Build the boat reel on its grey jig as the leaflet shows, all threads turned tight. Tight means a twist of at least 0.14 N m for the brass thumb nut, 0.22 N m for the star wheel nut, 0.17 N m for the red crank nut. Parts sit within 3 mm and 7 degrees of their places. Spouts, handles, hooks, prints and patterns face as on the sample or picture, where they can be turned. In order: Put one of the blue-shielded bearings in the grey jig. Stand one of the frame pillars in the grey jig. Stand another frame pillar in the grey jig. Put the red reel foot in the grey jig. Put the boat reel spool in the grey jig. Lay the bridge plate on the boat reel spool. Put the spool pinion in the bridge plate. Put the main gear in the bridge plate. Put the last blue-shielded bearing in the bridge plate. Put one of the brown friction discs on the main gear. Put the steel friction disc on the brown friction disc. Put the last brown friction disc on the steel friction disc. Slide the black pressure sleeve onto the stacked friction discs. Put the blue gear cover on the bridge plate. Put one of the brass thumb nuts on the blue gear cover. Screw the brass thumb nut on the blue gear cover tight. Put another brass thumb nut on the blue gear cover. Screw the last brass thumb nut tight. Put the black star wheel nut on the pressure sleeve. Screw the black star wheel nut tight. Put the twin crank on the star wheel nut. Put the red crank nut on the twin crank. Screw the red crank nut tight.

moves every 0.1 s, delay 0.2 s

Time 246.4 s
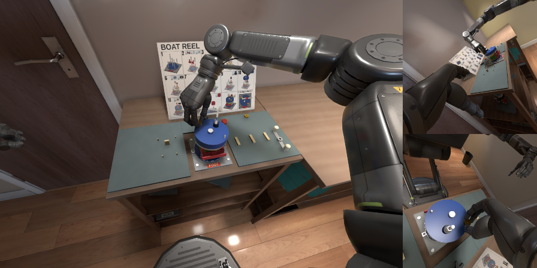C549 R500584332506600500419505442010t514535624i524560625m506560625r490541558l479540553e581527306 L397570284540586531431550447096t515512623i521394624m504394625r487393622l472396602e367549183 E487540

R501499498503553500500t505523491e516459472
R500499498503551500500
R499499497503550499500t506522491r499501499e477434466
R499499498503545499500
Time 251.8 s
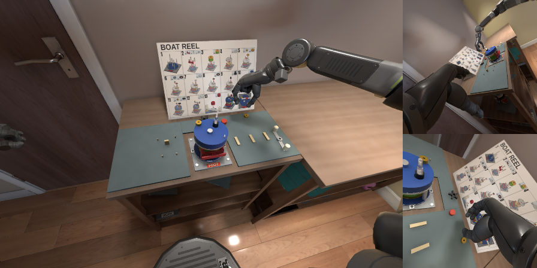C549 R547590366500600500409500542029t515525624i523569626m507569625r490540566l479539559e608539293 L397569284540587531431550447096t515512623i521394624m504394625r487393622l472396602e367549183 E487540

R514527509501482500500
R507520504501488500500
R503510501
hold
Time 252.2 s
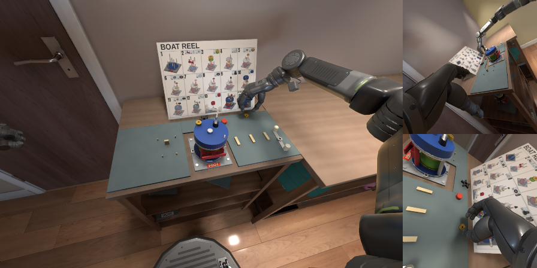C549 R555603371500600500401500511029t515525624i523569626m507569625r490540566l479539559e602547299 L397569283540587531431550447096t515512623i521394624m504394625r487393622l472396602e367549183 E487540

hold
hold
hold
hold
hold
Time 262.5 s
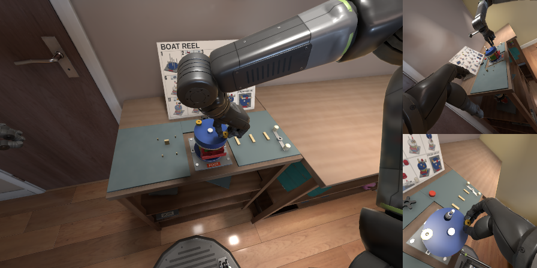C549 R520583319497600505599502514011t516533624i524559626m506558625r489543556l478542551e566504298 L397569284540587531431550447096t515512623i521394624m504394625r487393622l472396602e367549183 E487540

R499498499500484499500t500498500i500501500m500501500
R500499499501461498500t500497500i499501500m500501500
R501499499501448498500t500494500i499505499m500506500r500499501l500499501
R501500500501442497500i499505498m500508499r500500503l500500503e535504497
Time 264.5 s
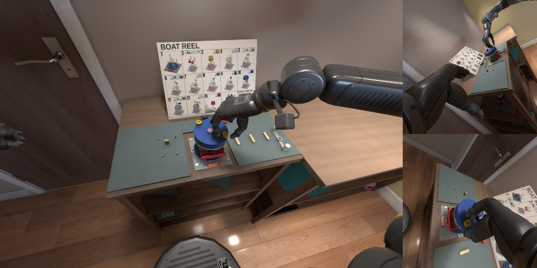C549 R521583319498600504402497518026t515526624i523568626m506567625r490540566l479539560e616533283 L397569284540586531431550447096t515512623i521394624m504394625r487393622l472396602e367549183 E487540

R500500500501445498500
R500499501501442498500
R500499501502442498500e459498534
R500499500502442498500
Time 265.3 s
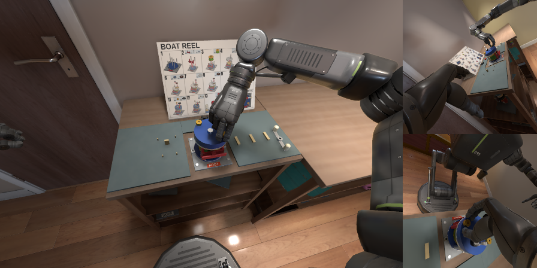C549 R520582319497600504483503402026t515526624i523568626m506567625r490540566l479539560e591535305 L397569283540587531431550447096t515512623i521394624m504394625r487393622l472396602e367549183 E487540

R500500499502459498500i500495500m500495500
R501499499502475499500t499504500i500494500m500495500
R502499499501489499500t499503501i500499500m500495500
Rt500503501m500495500
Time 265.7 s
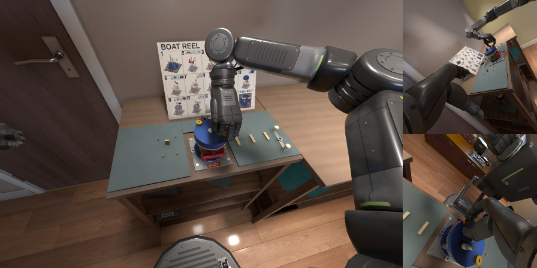C549 R520582319497600504529505404018t515530624i523564626m506562625r490540566l479539560e580534309 L397569284540586531432550447096t515512623i521394624m504394625r487393622l472396602e368549183 E487540

Rt500504500m500499500
Ri500497499m500498499
R501500500500505500500t501510497i500493498m500494497r500501499l500500498
R502500500500516501500t502515495i499490497m499491496r500500497l501500497
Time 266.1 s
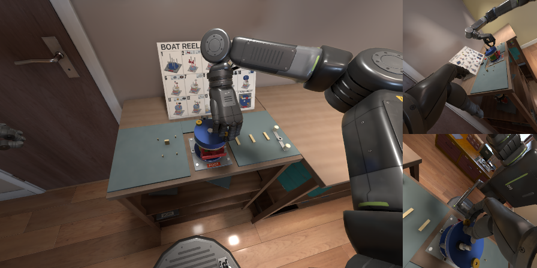C549 R520582319498600504531505405013t515533625i524563626m506560626r490540566l479539560e579534309 L397569284540586531431550447096t515512623i521394624m504394625r487393622l472396602e367549183 E487540

R502499500499530502500i499492498e519499493
R502499500499544502500i498492498m500491496r500500497l501501497
R502499499499553503500t502516494i498491497m500491496r500500497
R502499499499557503500t502518494i498490497m500490496r500500497l500500498e544502478
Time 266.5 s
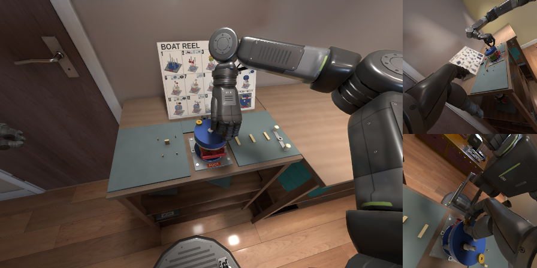C549 R520582319498600505497504400010t515535624i524561626m506559625r490540563l479539557e586534307 L398569283540586531432550447096t515512623i521394624m504394625r487393622l472396602e368549183 E487540

R503499499498559503500t502520492i498489496m499489495r500500497l500500498
R502499498498558503500l500500498
R502499498499558503500r500501497l500501498e543502468
R502499498499559503500l500501498
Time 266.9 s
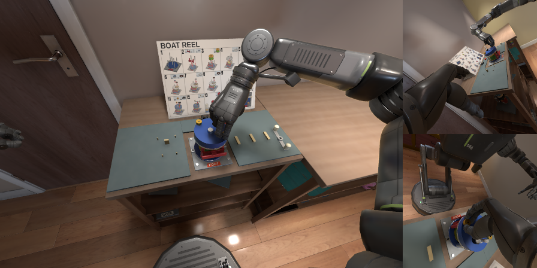C549 R520582319498600504429502430010t514535624i524561625m506558625r490540559l479540554e602535297 L397568283540586531431550447096t515512623i521394624m504394625r487393622l472396602e367549183 E487540

R501499498499557503500e533494466
R501499498499553503500e525491470
R500499498499549503500t503519493r500501499l500501499
R500499498499546503500e511487481
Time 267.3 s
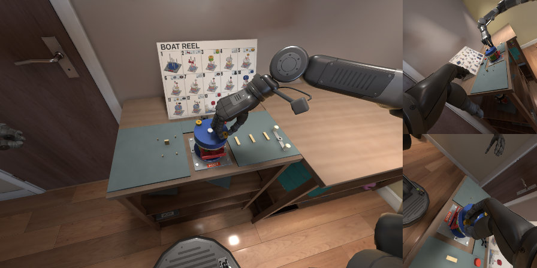C549 R521583319498600504400498505009t514535624i524561625m505558625r490541557l478541552e614534286 L397569284540586531431550447096t515512623i521394624m504394625r487393622l472396602e367549183 E487540

R500499498499544503500
R500499498500543502500r499501499
R499499498499543502500e495493504
R499499498499544502500
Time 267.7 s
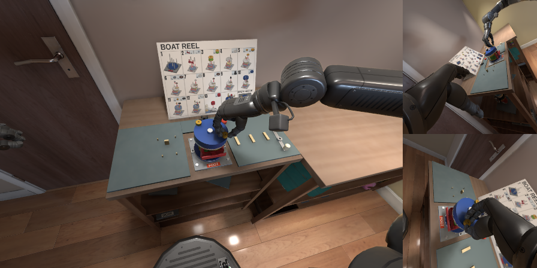C549 R521583319497600504420495560009t514535624i524561625m505558625r490542556l478542551e617530280 L397569284540586531431550447096t515512623i521394624m504394625r487393622l472396602e367549183 E487540

R499499498499548502500
R499499498499551501500
R498499498499555502500e451466529
R498499499499557502500
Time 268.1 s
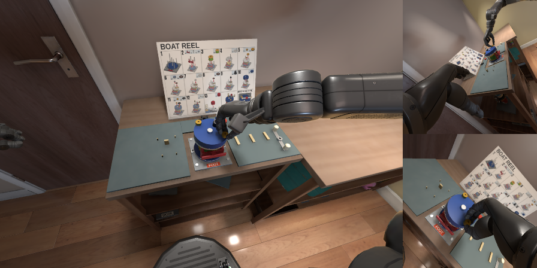C549 R520583318497600504471496596009t514535624i524561625m505559625r490542556l478542551e610524286 L397569283540587531431550447096t515512623i521394624m504394625r487393622l472396602e367549183 E487540

R499499499499558502500e436467526
R499499500499559501500t505519493i498489496r500501500
R499499500499559501500
R499499500499558501500e446486514
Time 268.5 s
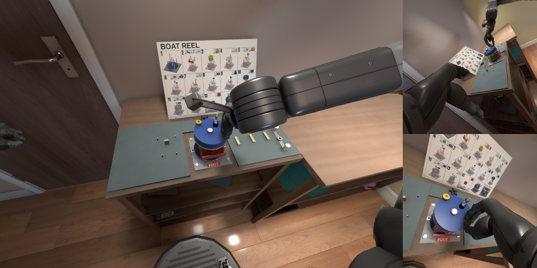C549 R520582318497600504546498589009t514535624i524560625m505558625r490543556l478542551e588512296 L397569283540587531431550447096t515512623i521394624m504394625r487393622l472396602e367549183 E487540

R499499500498558502500e450480504
R499499500498559502500e455477497
R499499501499555502500t502511497i499494498m500494498e462480494
R499499501499546502500t500501500i500499500m500499500e469482492
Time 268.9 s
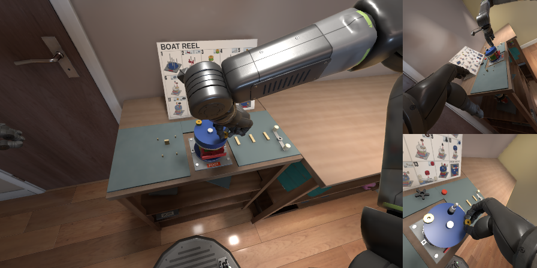C549 R520583319497600504595501532009t515535624i524561625m505558625r490543556l478542551e570506299 L397569284540586531431550447096t515512623i521394624m504394625r487393622l472396602e367549183 E487540

R500499500499526501500t500499500i500501500m500501500e475478486
R500499500500500500500t500499500i500501500m500501500
R500499499501474499500t500498499i500502499m500501499
R501499499501455498500t500497500i500502500m500502500e515493491
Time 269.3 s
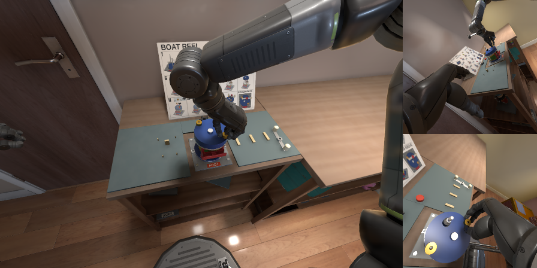C549 R520583319498600505600502508014t514533624i525563626m505561626r490543556l478542551e561498295 L397569284540586531431550447096t515512623i521394624m504394625r487393622l472396602e368549183 E487540

R502499499501446498500t500494500i499506500m500507500r500499502l500499501
R502500499502443498500t501495501m501508500r500499504l501498505e539507497
R501499499502442498500i499502500l500499504
R502500499502442498500m501501500r500499506l500499503e558527500
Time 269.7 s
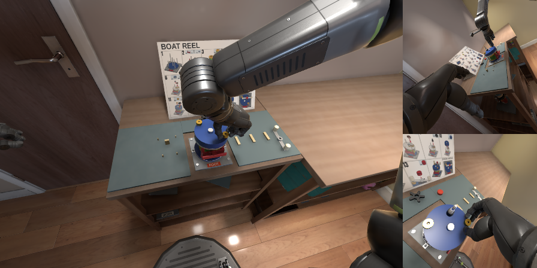C549 R520582319497600504577499564024t514528624i524568625m505567625r490542558l478540553e570497292 L398569284540586531431550447096t515512623i521394624m504394625r487393622l472396602e368549183 E487540

R502499500502442497500t500499500l500500502
R502500500502442497500r500499504
R502499500502443498500m500499500r500500502l501500502
R502499499502445498500r500500502e558536477
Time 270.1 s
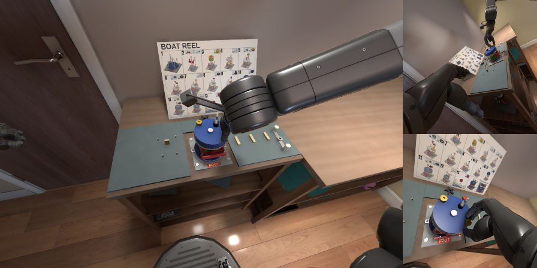C549 R520583318498600504511496599026t515527624i523568625m506568625r490541564l478540556e593508290 L397569283540586531432550447096t515512623i521394624m504394625r487393622l472396602e367549183 E487540

R503499500502447498500l500500502
R502499501502452498500l500500502
R502500501501455498500
R501500501501457498500
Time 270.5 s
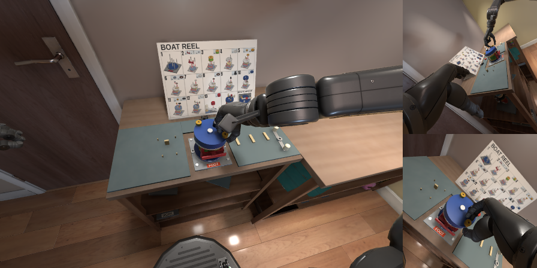C549 R520583318498600505444495582026t515526624i523567625m506567625r490541566l478540559e612521282 L397569284540586531431550447096t515512623i521394624m504394625r487393622l472396602e367549183 E487540

R501499501501458499500e510528500
R501499502501459499500e506531507
R502500501501457498500
R501500501501455498500
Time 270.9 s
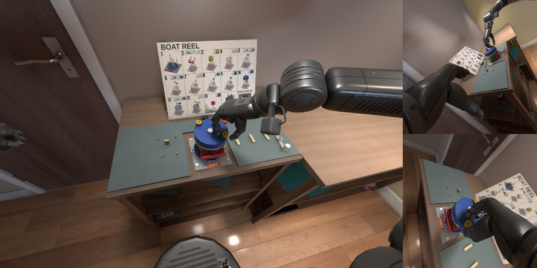C549 R520582319497600504406496534026t515526624i523567625m506567625r490541566l478540559e617531281 L397569284540586531431550447096t515512623i521394624m504394625r487393622l472396602e367549183 E487540

R500499500501452498500
R500499501502448498500e477505527
R500499501502444498500
R500500501502442498500e463498533
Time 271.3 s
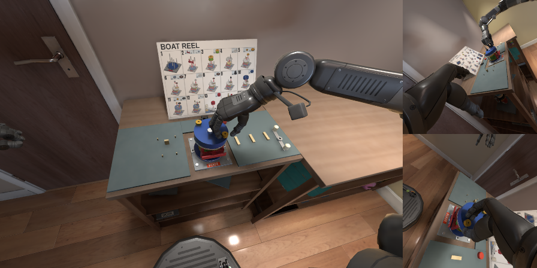C549 R521583319498600505405499470026t515526624i523567625m506567625r490541566l478540559e612536288 L397569284540586531431550447096t515512623i521394624m504394625r487393622l472396602e367549183 E487540

R500500500501441498500
R500499500502442498500
R500499500502442497500e453496528
R500499500502442497500
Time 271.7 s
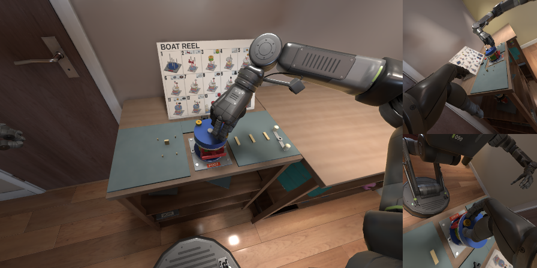C549 R520583319497600504445502417026t515526624i523567625m506567625r490541566l478540559e598536301 L397569284540587531431550447096t515512623i521394624m504394625r487393622l472396602e367549183 E487540

R500499500502445497500t500504500i500496500m500496500
R500500499502452497500t500505500i500495500m500495500e466496513
R501500499502465498500t500505500i500495500m500495500
R502499499501481499500t500505500m500495500
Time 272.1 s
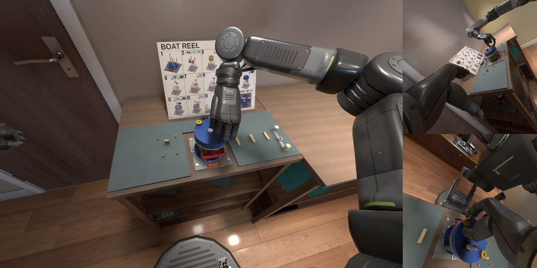C549 R520583319497600504520505402019t515530624i524564626m506563625r490541566l478540559e582535308 L397569284540586531431550447096t515512623i521394624m504394625r487393622l472396602e367549183 E487540

Rt500505500i500501500m500495500
Rt500502500i500501500m500495500
Rt501506498i500496499m500497498r500500499
Rt501513495i499491498m500494496r500500497l501500498
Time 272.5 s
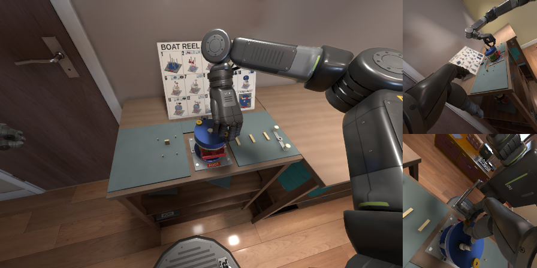C549 R520583319497600504530505405014t515532625i524564626m506560626r490541566l478540559e579534309 L397569284540586531431550447096t515512623i521394624m504394625r487393622l472396602e367549183 E487540

R501500500500508500500t502519493i499489497m499492495
R502499500500520500500t501514495i499493498m499493497r500500497l501500497
R502499500500536501500t501513496r500500497e524501491
R502499499500549502500l501500498
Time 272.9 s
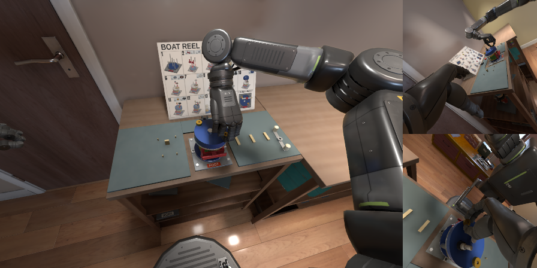C549 R520583319498600504520505402010t514535624i524561625m506559625r490541563l479540557e581535309 L397569284540586531432550447096t515512623i521394624m504394625r487393622l472396602e368549183 E487540

R502499499499556503500t503513496r500500497l500500498e541501481
R502499499498558504500t503515495i498492497m500493497l500500498
R502499499499557504500t504518494i498491497m500492497r500501497l500500498e544501473
R502499498499558503500t504518493m500492496r500501497l500501498
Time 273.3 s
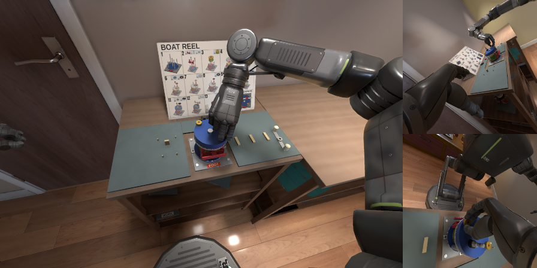C549 R520583320498600504445503417010t514535624i524561625m506559625r490540559l479540554e595535302 L397569284540586531431550447096t515512623i521394624m504394625r487393622l472396602e367549183 E487540

R502499498499558503500t503513496i498493498m500494498l500501498e542500467
R501499498498558503500t503515495m500493497r500501498l500501498
R501499498499555503500t503517494i498491497e531494467
R500500498499551503500t503519493i498490497m500491496r499501499l500501499e521490473
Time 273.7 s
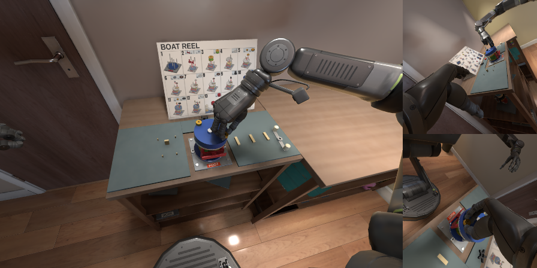C549 R520583320498600505402499479010t514535624i524561625m506559625r490542557l478541552e611536290 L397569284540586531431550447096t515512623i521394624m504394625r487393622l472396602e367549183 E487540

R500499498499548503500r499501499
R500499498499545502500t504518493e508485484
R500499498499543502500
R499500498499543502500e496490500
